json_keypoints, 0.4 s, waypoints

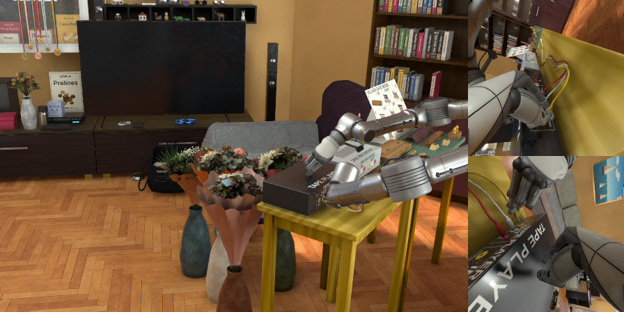R 797 116 109, 57 3 -82, -6 100 0, 7, tips 16 34 134, 17 67 135, 7 47 81, -11 43 71. L 674 188 48, 57 -12 -82, 5 99 -11, 0, tips 17 -40 135, 17 -62 136, 7 -49 67, -11 -47 60. Base. Camera 10 1738 795, 54 -77 -33, -82 -58 1
{"right": {"points": [728.1, 112.3, 207.8, 797.4, 102.9, 109.3, 795.8, 129.4, 109.3], "thumb": [15.9, 34.3, 134.2], "index": [16.9, 66.8, 135.2], "middle": [6.8, 47.4, 80.8], "ring": [-10.8, 43.4, 71.0]}, "left": {"points": [606.5, 202.1, 145.5, 674.8, 198.0, 46.5, 673.8, 178.1, 48.6], "thumb": [16.7, -39.6, 134.7], "index": [16.9, -61.6, 136.4], "middle": [7.3, -49.1, 67.3], "ring": [-10.8, -47.3, 59.9]}, "base": [0.0, 0.0, 0.000]}

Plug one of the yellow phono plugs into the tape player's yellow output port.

{"right": {"points": [725.2, 112.2, 190.0, 794.4, 102.9, 91.5, 792.9, 129.2, 91.5], "thumb": [15.6, 34.3, 134.1], "index": [16.8, 67.3, 135.3], "middle": [6.7, 47.2, 80.0], "ring": [-10.8, 43.5, 71.1]}, "left": {"points": [617.3, 200.3, 144.8, 685.7, 197.2, 45.7, 685.0, 177.4, 47.8], "thumb": [18.7, -58.5, 127.8], "index": [20.2, -41.7, 128.5], "middle": [7.3, -49.1, 67.1], "ring": [-10.8, -46.3, 60.0]}, "base": [0.0, -0.1, 0.000]}
